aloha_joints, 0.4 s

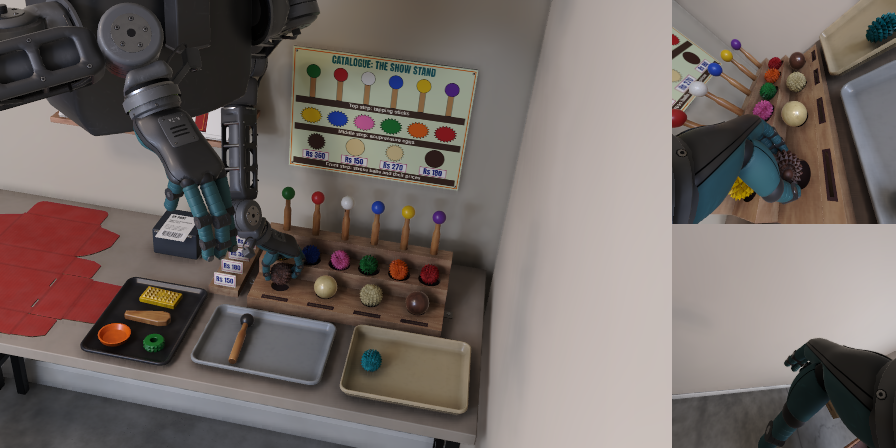R joints 94 68 -76 139 -110 89 -110, 422 -200 668, 0 0 -100, 100 0 0, 96, tips 15 -12 123, 21 106 124, 4 106 125, -13 107 122. L joints -58 18 -18 89 126 58 -52, -68 351 69, -19 9 -98, -42 -91 0, 48, tips 16 -17 125, 22 -80 126, 4 -80 126, -10 -40 66. Torso joints 659. Base. Camera 1091 -641 1170, -60 60 -53, 68 73 7
[-1.006, 0.309, -0.317, 1.555, 2.201, 1.010, -0.913, 0.50, 0.016, -0.017, 0.125, 0.022, -0.080, 0.126, 0.004, -0.080, 0.126, -0.010, -0.040, 0.066, 1.642, 1.179, -1.319, 2.432, -1.923, 1.548, -1.912, 1.00, 0.015, -0.012, 0.123, 0.021, 0.106, 0.124, 0.004, 0.106, 0.125, -0.013, 0.107, 0.122, 0.659, 0.000, 0.000, 0.000]

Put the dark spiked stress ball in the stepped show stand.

[-0.966, 0.293, -0.324, 1.495, 2.191, 0.996, -0.899, 0.36, 0.015, -0.016, 0.124, 0.021, -0.076, 0.125, 0.004, -0.077, 0.126, -0.010, -0.040, 0.066, 1.642, 1.179, -1.319, 2.432, -1.923, 1.548, -1.912, 1.00, 0.015, -0.012, 0.123, 0.021, 0.106, 0.124, 0.004, 0.106, 0.125, -0.013, 0.107, 0.122, 0.659, 0.000, 0.000, 0.000]
